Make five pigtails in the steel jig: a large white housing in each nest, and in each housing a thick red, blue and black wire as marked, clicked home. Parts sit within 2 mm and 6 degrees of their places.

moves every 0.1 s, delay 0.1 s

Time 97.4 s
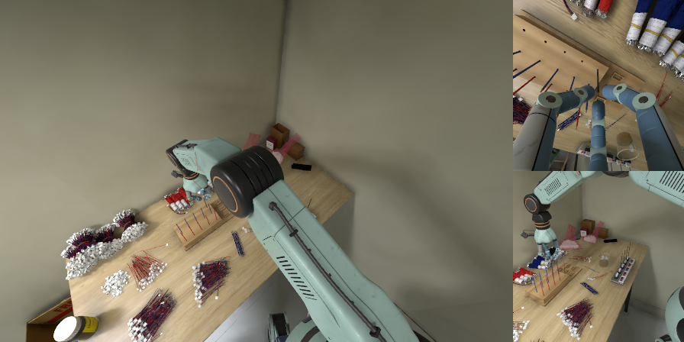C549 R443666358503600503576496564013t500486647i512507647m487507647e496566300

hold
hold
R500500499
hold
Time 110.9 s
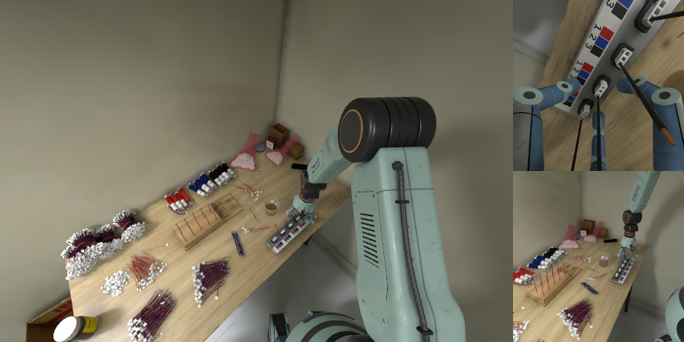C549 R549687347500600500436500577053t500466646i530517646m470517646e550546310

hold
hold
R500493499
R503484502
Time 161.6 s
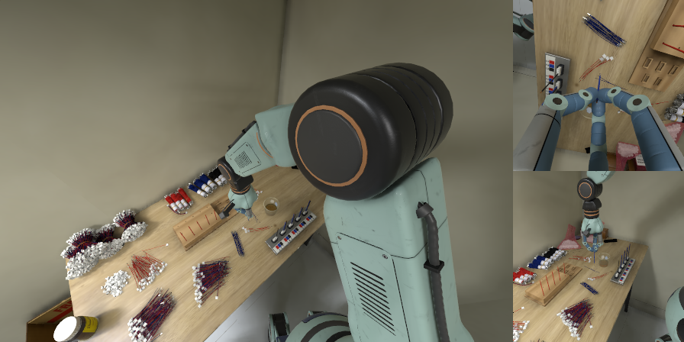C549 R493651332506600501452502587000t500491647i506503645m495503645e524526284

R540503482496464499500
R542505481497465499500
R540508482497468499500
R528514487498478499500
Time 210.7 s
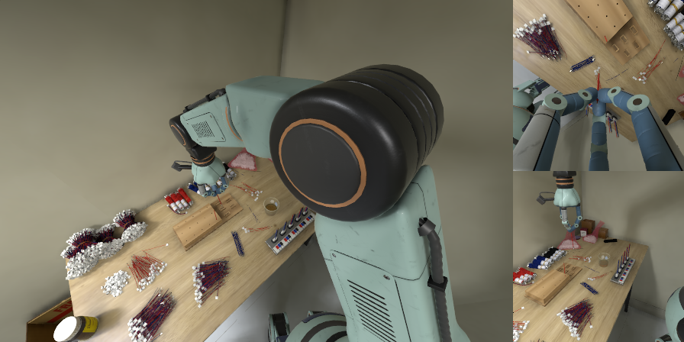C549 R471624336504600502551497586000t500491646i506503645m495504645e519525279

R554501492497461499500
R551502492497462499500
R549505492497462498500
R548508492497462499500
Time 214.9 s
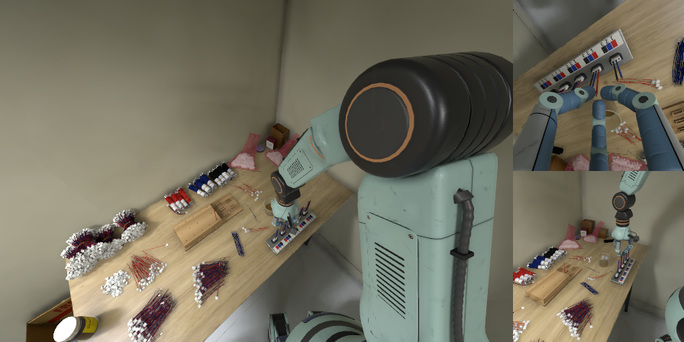C549 R526661328506600501408505539010t500487647i511506645m489507646e538525287

R461484508501530501500
R456492509502534501500
R457495509502535501500
R460497509502536501500
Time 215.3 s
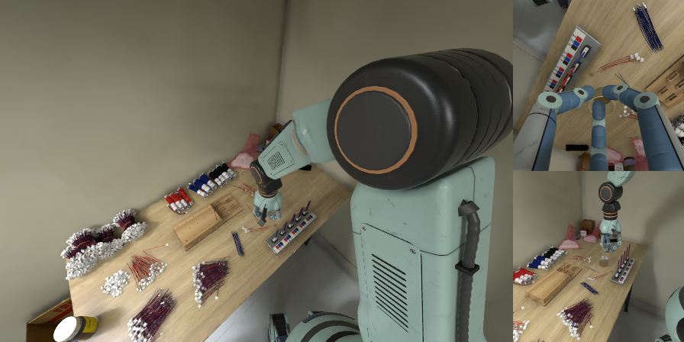C549 R509654332506600501434503575013t500486647i513507646m488508646e533524284

R462499508502536502500
R462500508501536502500
R462500508501536502500
R462501508502535502500
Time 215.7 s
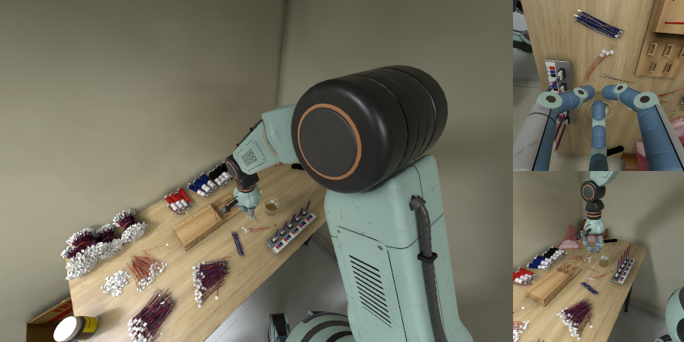C549 R492653336504600500483501598013t500486647i513507646m488508646e525528286

R462501508502535501500
R461501509501536501500
R460502509501536502500
R458504509501535502500
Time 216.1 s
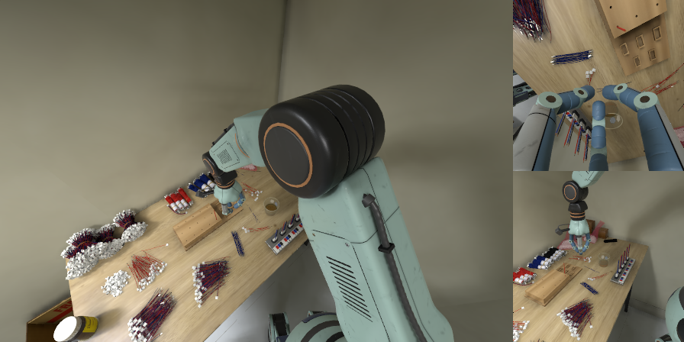C549 R475654339502600500536499593013t500486647i513507646m488508646e517534289

R459506508501533502500
R466510507501527501500
R476512505500519501500
R488508503500510501500
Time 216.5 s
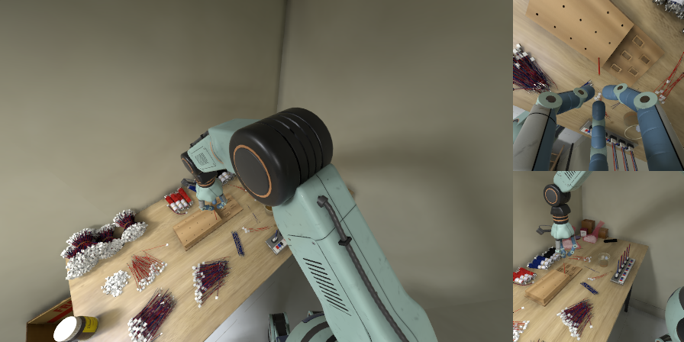C549 R459657343501600500573499569013t500486647i513507646m488508646e508542292

R497502501
hold
hold
R500506500501500500500
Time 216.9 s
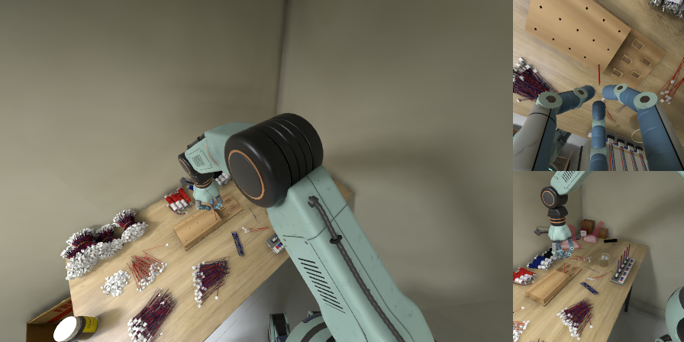C549 R457658343500600500576500565013t500486647i513507646m488508646e506545293

R501514501502500500500
R501521501
R500524500
R500519500
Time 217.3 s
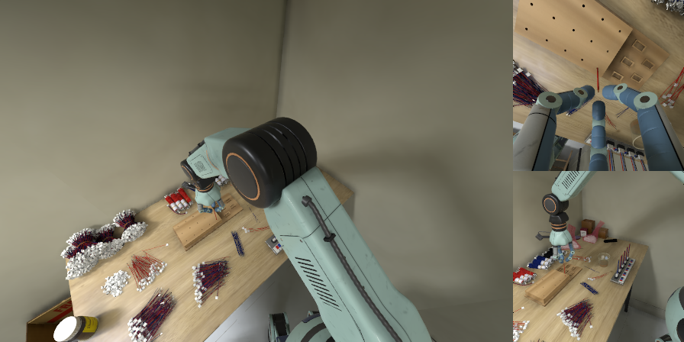C549 R457665343500600502576499565013t500486647i513507646m488508646e505547294

R500512501
hold
hold
R500500500
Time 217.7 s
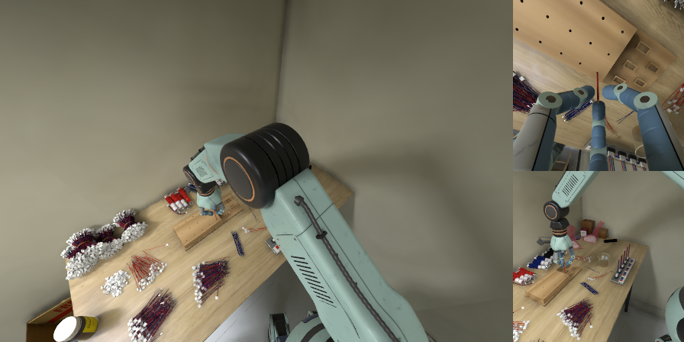C549 R457670344500600502576499565013t500486647i513507646m488508646e503551296

hold
Rt500506500i493496499m507496499
hold
Rm506496499
hold
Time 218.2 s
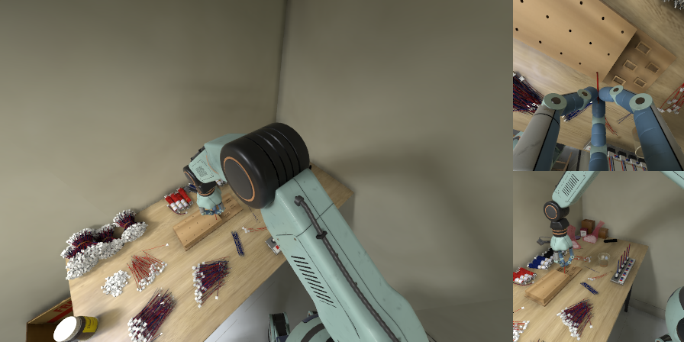C549 R457670344500600502576499565002t500491647i508504646m493505646e503551296

Rt500502500i496498500m503498500
Rt500503499i495498499m504497499
Rt500504499i493497498m506496498
Rt500505498i493497497m506496497
Rt500506497i493497495m507495495
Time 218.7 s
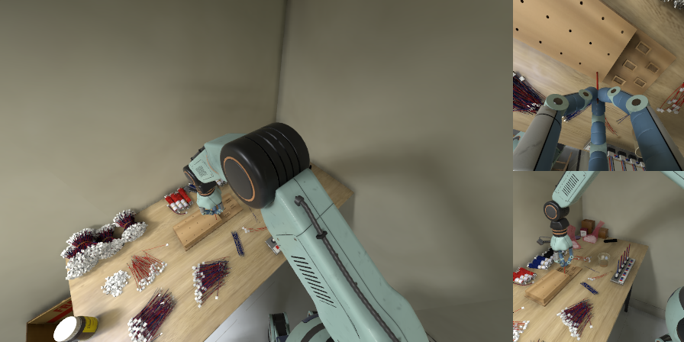C549 R457670344500600502576499565000t500491647i506503647m494503647e503551296

Rt500506496i494497495m507496495
hold
hold
hold
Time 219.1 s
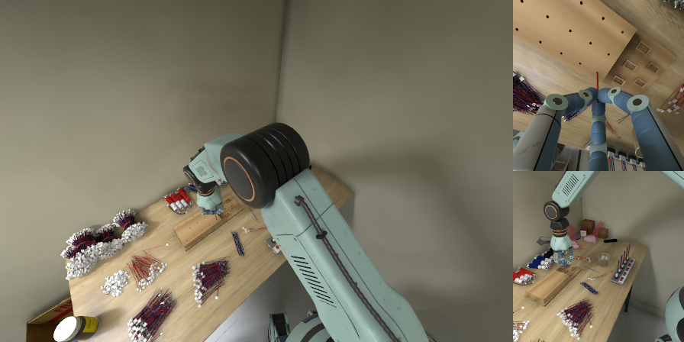C549 R457670344500600502576499565000t500492646i506504645m494503646e503551296

R501488500
R502476499
R507465497500494500500
R513461494500487499500
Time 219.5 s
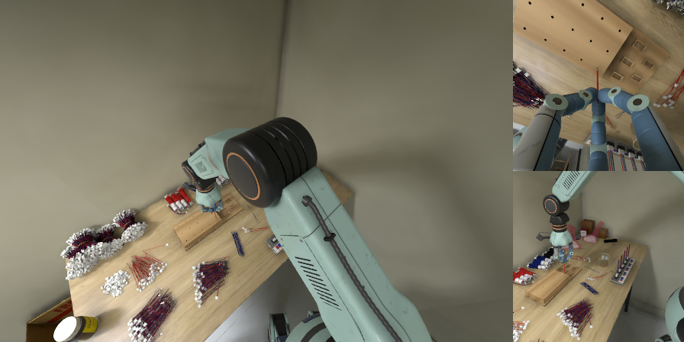C549 R458663343500600502576499566000t500492646i506504645m494503646e505547295

R524470490499477498500
R534484487499468498500
R537493486499465498500
R535496485499465498500
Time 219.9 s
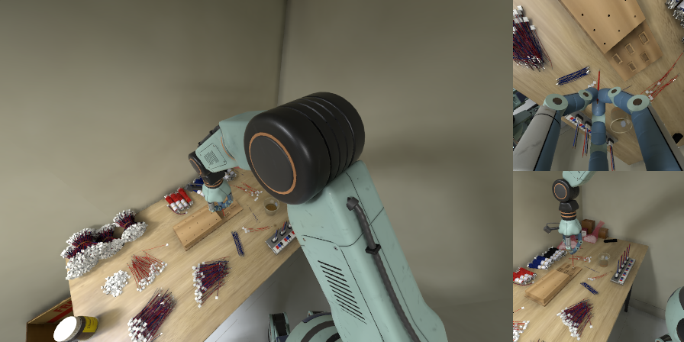C549 R470652339501600502545497589000t500492646i506504645m495503646e513535289

R533498486499464497500
R532499487499464497500
R532499487498465497500
R532500487498465498500
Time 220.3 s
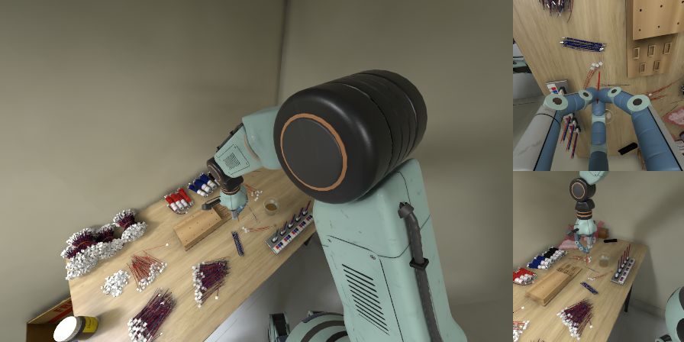C549 R484651332504600503492497600000t500492646i506504645m495503646e521528284

R531500487498465498500
R532501487498464497500
R533502487498464497500
R535503486497465497500
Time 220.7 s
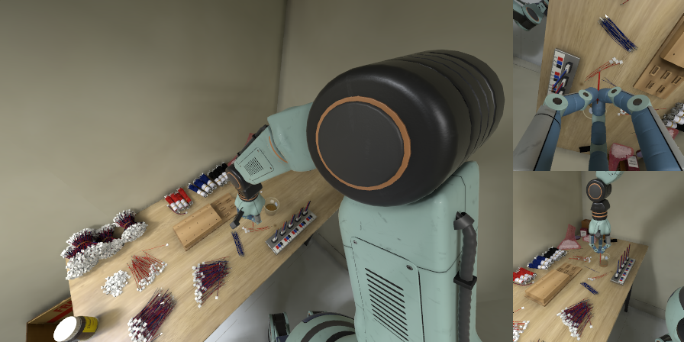C549 R499651326506600503441501581000t500492646i506504645m495503646e528523281

R536505485497465497500
R535509486498467498500
R525515490498476498500
R514519494499486498500
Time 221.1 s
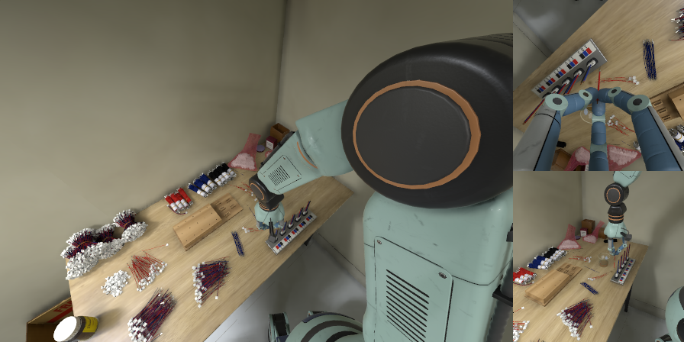C549 R514655320507600503410505543000t500492646i506504645m495503646e534520278

R504513498499494499500
hold
hold
hold
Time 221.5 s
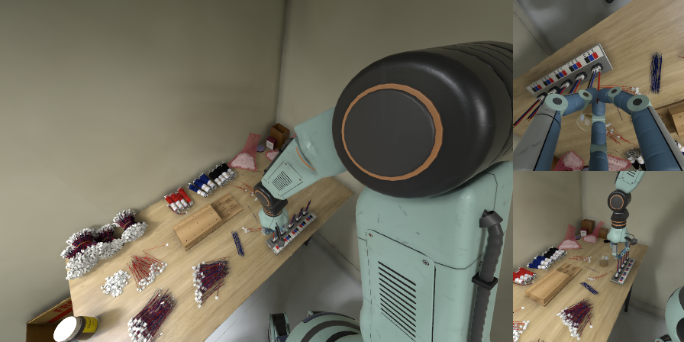C549 R516659319508600503406507535000t500492646i506504645m495503646e533522281

R503502502502501501500
R506504504503501502500
R505505502502500502500
R502506501
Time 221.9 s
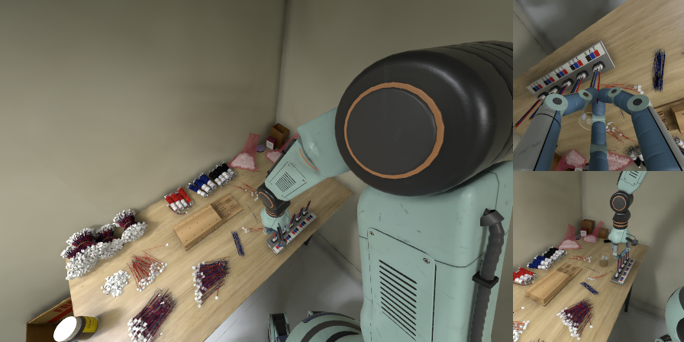C549 R517661320506600505407504536000t500492646i506504645m495503646e534522282

R500507501
R500507500
R500504500
hold
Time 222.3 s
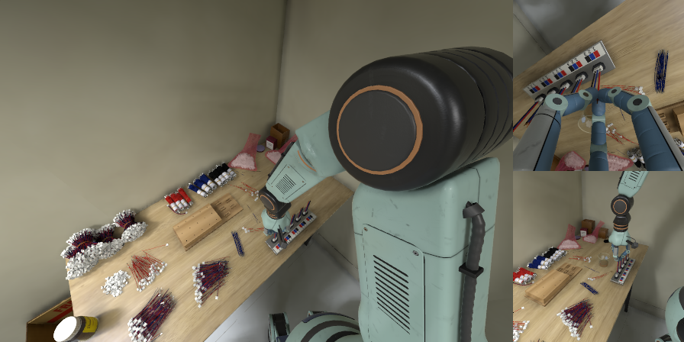C549 R518663320506600505407504535000t500492646i506504645m495503646e533523283

hold
R500502500
R500505500
R500507500
R500507500
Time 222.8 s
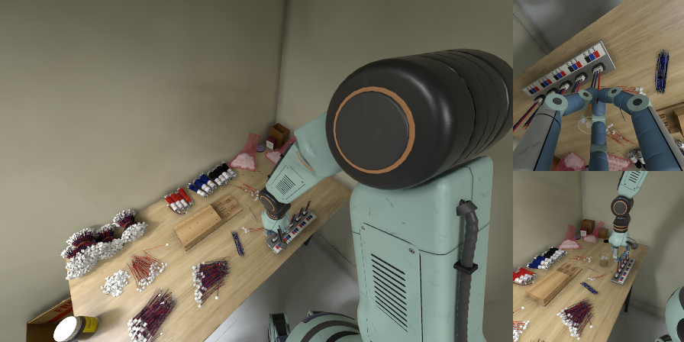C549 R518664320506600505407504535000t500492646i506504645m495503646e533524284

hold
hold
hold
Rt500501500i500499500m500499500
Rt500501500i501500500m499500500
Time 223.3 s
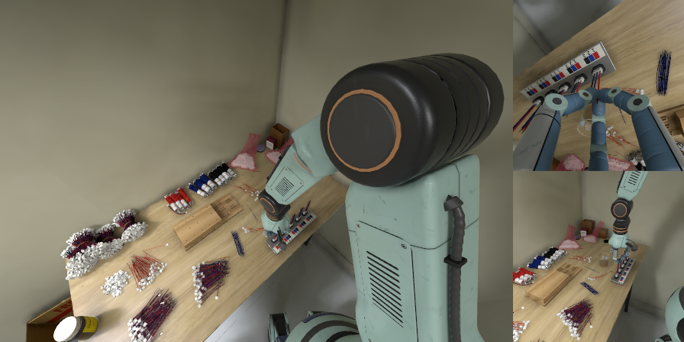C549 R517666320506600505407504535000t500492646i506504645m495503645e532525286

Rt500499500i502501500m498500500
Rt500497500i503502500m497501500
Rt500495500i504502500m496502500
Rt500484500i514508501m485509501
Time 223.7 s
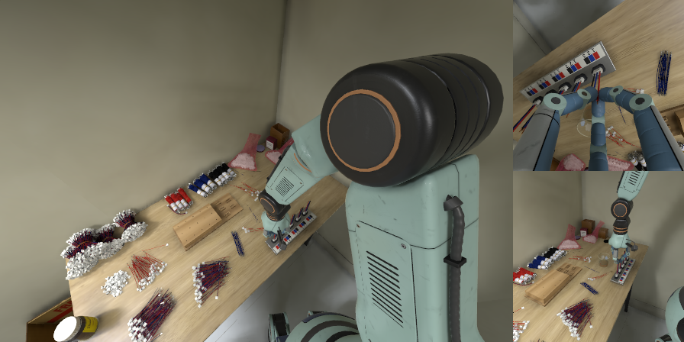C549 R518666320506600505407504535004t500489647i508505645m492504646e532525286

Rt500478500i521512501m479513501
Rt500481500
hold
hold
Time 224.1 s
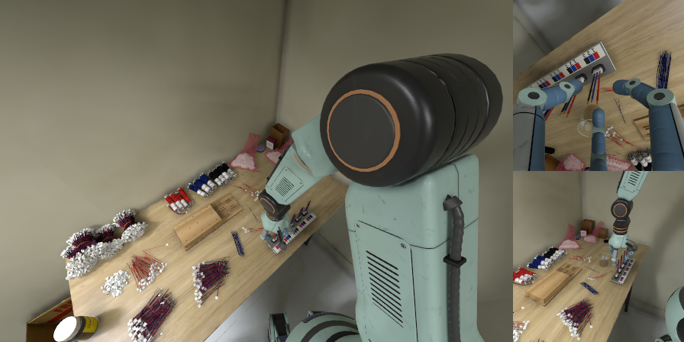C549 R518666320506600505407504535048t500467647i527516646m473516647e532525286

hold
hold
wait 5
R501506501500503500500
R502514502500507501500
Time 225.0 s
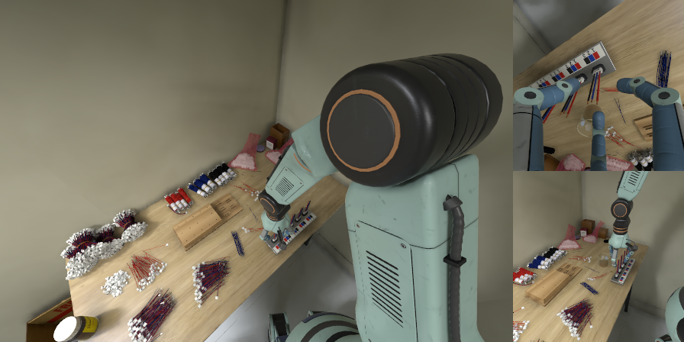C549 R518666321506600505407504536053t500465647i530517646m470517647e532525286

R501516502500512502500
R501515501499515503500
R501515500499517503500
R501515500499518502500
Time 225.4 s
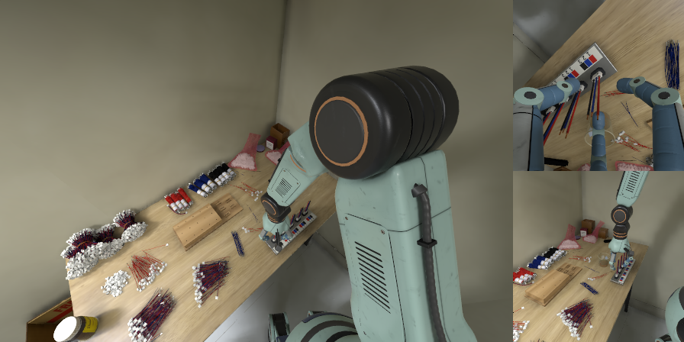C549 R518673321503600503415501553053t500465647i530517646m470517647e531529291

R500514500499517502500
R500515500499516503500
R500517500499514502500
R500519500499510501500
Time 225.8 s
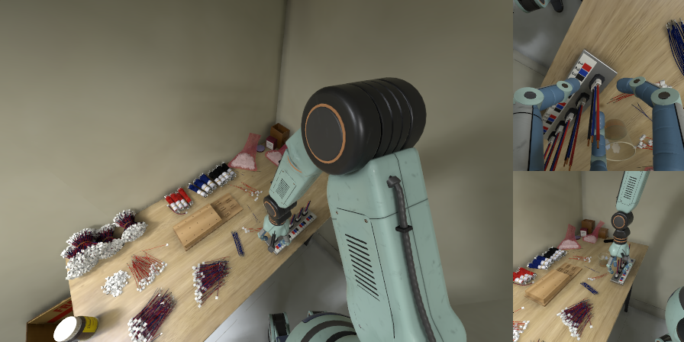C549 R518680321501600501431500573053t500465647i530517646m470517647e531534296

R500517500500505501500
R500514500
R500514500
R501515500500500500500
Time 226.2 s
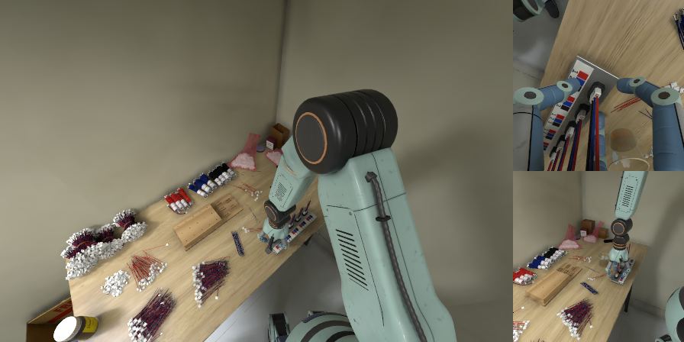C549 R518687321500600501436499577053t500465647i530517646m470517647e529540302

R500511500
R500507500
hold
hold
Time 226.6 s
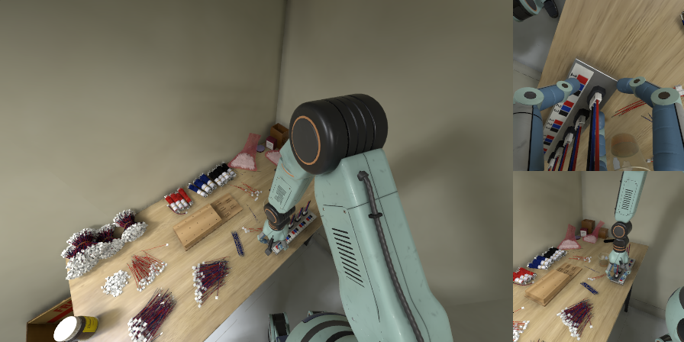C549 R518689321500600501437499577053t500465647i530517646m470517647e528542304

R500493501
R503484503
R518486515
R531493525
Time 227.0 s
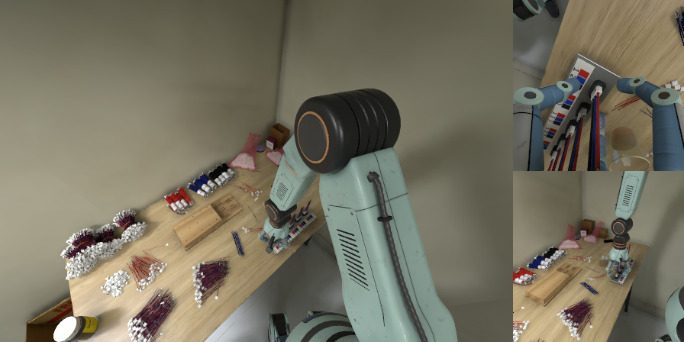C549 R520685322500600501437499577053t500465647i530517646m470517647e530540301

R524503520
R508510507
R500514501
R499514500
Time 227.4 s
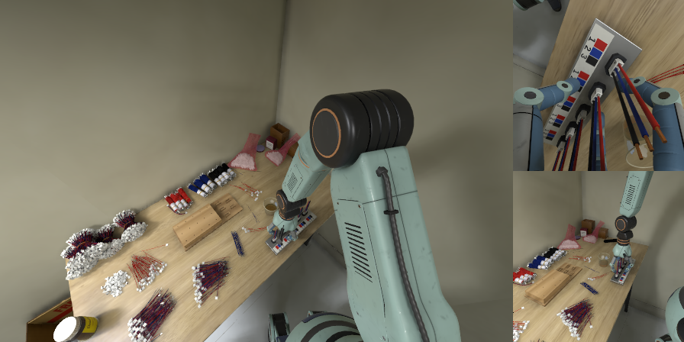C549 R527687329500600501437499577053t500465647i530517646m470517647e536541304

R500511499
hold
hold
hold
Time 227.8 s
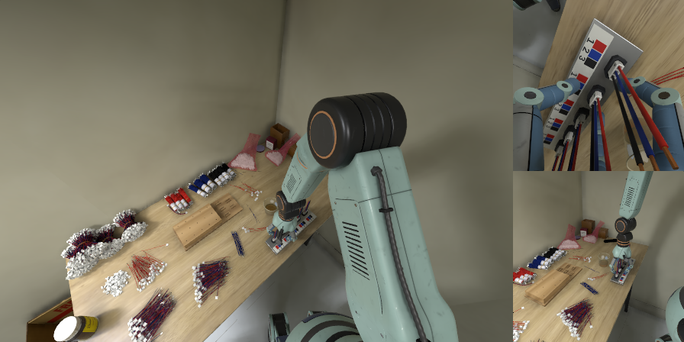C549 R527688329499600500437499577053t500465647i530517646m470517647e535543306

R501497500
R501487500
R501488500
R500493500
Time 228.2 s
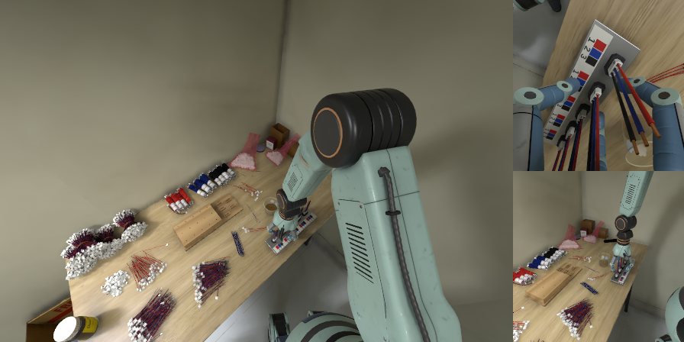C549 R527685329499600501437499577053t500465647i530517646m470517647e536540304

R500503500
R500510501
R500515501
R500516500
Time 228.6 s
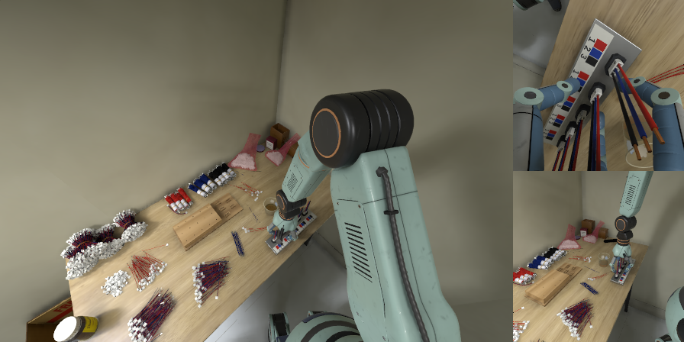C549 R527687329500600501437499577053t500465647i530517646m470517647e536541304

R500512499
hold
hold
R500494500
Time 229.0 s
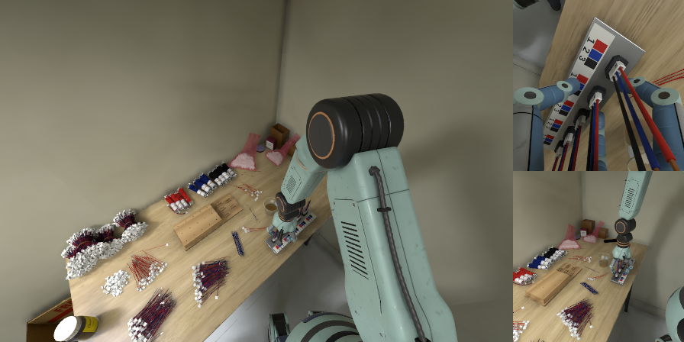C549 R527689329500600501437499577053t500465647i530517646m470517647e535543307

R502484501
R509485507
R517492513
R521498517
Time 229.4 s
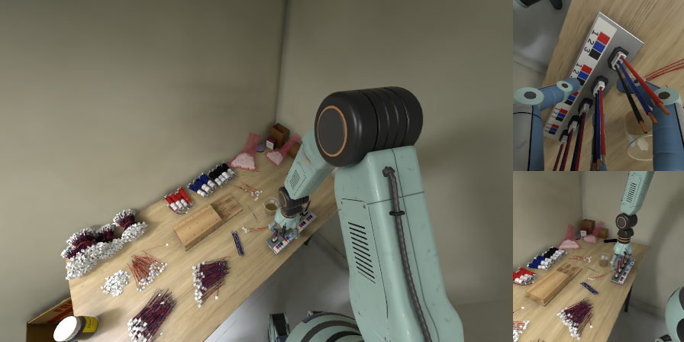C549 R530684331500600501437499577053t500465647i530517646m470517647e537540304

R520501517
R512505511
R504510504500500500500
R500514500
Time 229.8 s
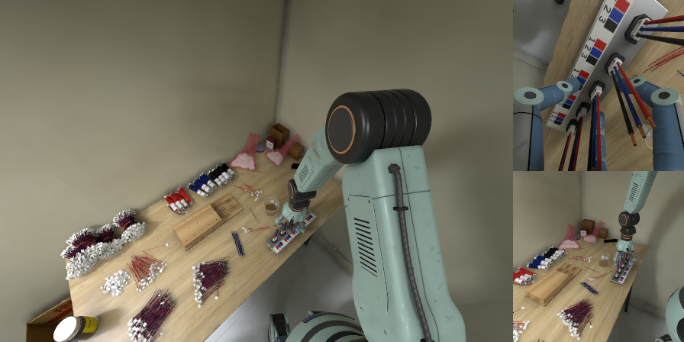C549 R537685337500600501437499577053t500465647i530517646m470517647e542541306

R500515500
R500511500
hold
hold
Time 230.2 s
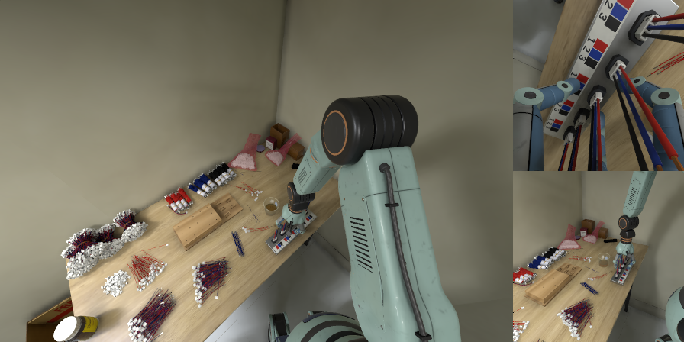C549 R537689337500600501437499577053t500465647i530517646m470517647e542545309

hold
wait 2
R500494499
R503484502
R517485515
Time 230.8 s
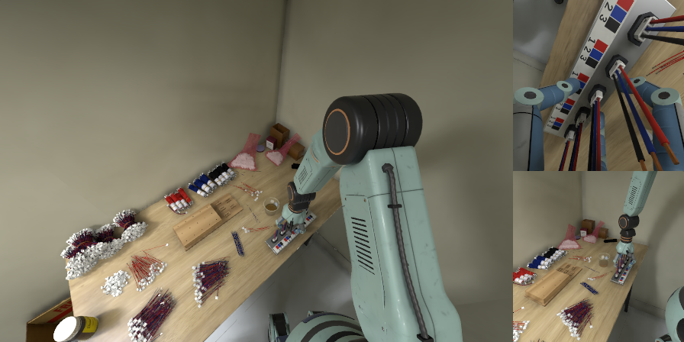C549 R537687336500600501437499577053t500465647i530517646m470517647e542544308

R531494525
R523504519
R508510507
R500513500
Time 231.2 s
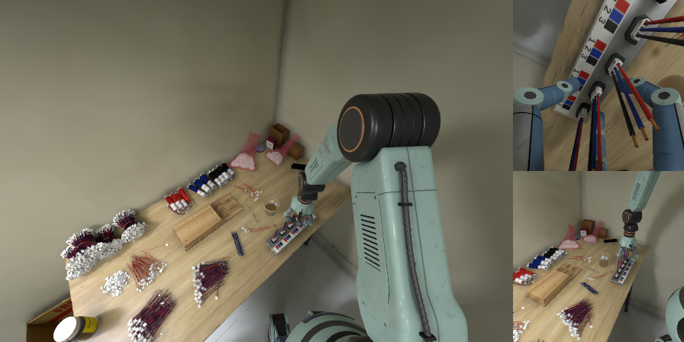C549 R546686344499600500437499577053t500465647i530517646m470517647e548543308

R499515499
R500511500
hold
hold
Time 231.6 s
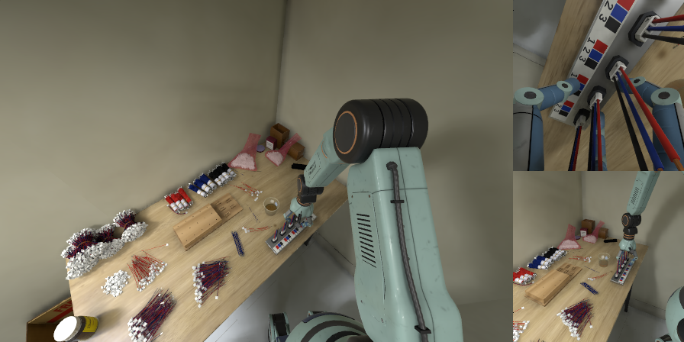C549 R546689344500600501436499577053t500465647i530517646m470517647e548547311

hold
hold
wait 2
R500494499
R501484500
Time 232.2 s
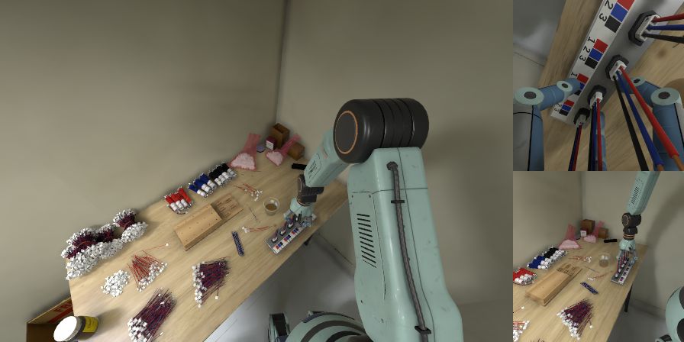C549 R546689345500600501436499577053t500465647i530517646m470517647e548547311

R509486507
R517494514
R520498518
R519500516
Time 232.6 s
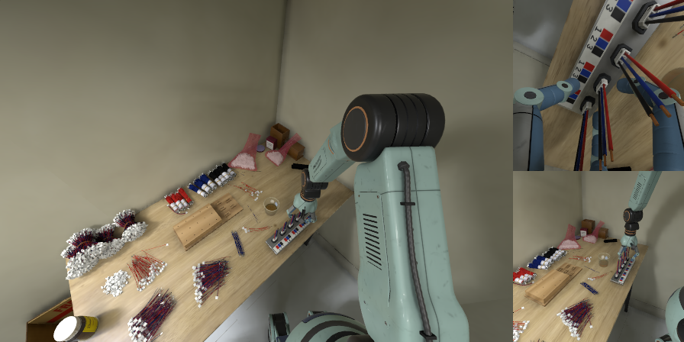C549 R550684347500600501437499577053t500465647i530517646m470517647e551544309

R512505510
R504511503
R500514501
R499515500
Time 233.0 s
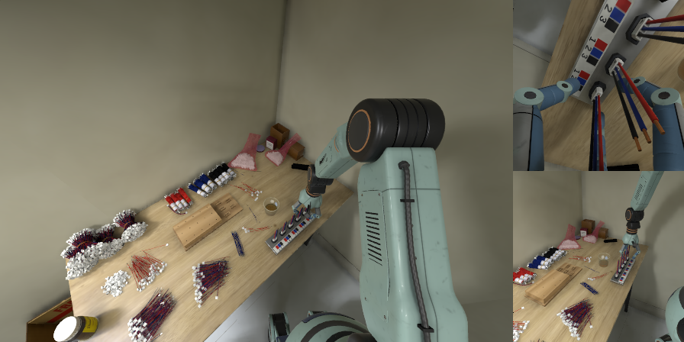C549 R555686352500600500437499577053t500465647i530517646m470517647e554547311

R500512499
R500508499
hold
hold
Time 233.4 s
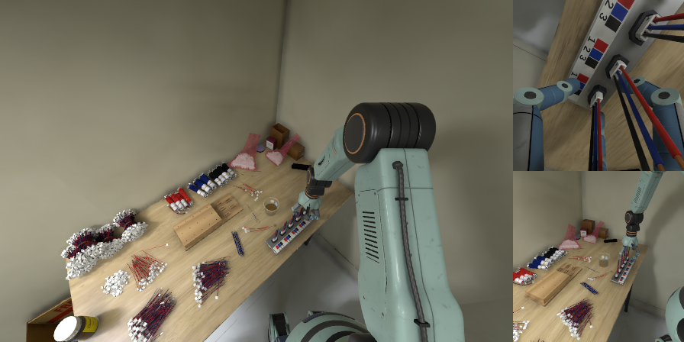C549 R556689352500600501437499577053t500465647i530517646m470517647e554549313

R500489499t500489500i510506500m490506500
R500472499t500477500i520512500m480512500
R500459500t500478500i520512500m480511500
R500453500t500486499
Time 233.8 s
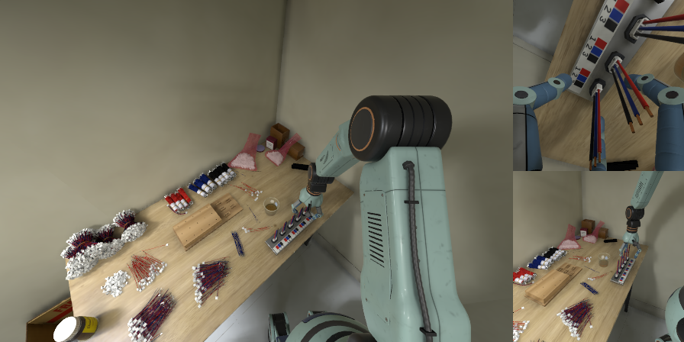C549 R556681352500600501437499577083t500449647i542525647m458525647e554545309

R500451500m494503499
R500451500
R500452500i501500500
R500453500
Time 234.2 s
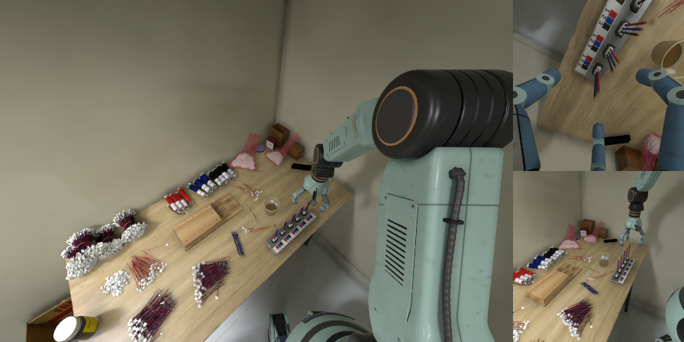C549 R556659352500600501437499577103t500440646i551530647m449530647e554532297

R500459500
R500468500
R500483500
R500495500
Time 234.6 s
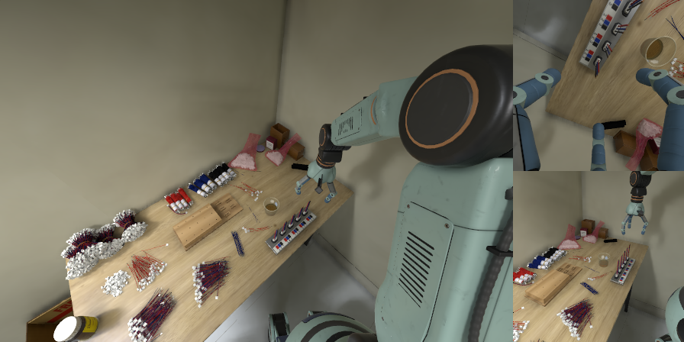C549 R556643351500600501437499577103t500440646i552530647m449530646e553523286

hold
hold
hold
hold
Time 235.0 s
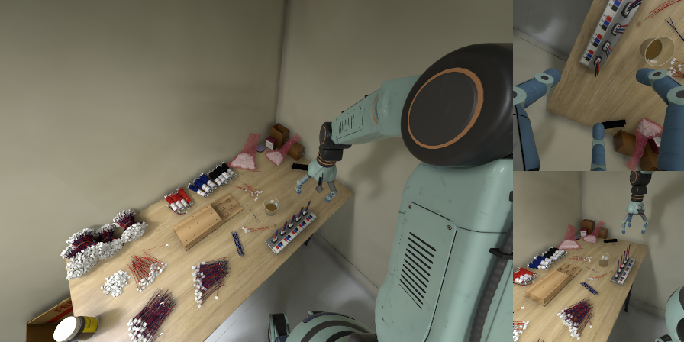C549 R556643351500600501437499577103t500440646i552530647m449530646e553523286

hold
hold
hold
hold
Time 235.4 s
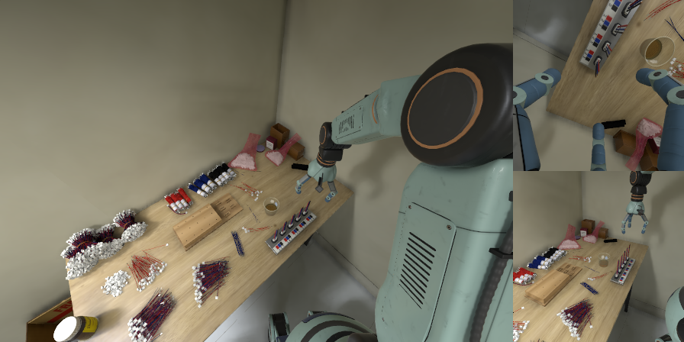C549 R556643351500600501437499577103t500440646i552530647m449530646e553523286

done
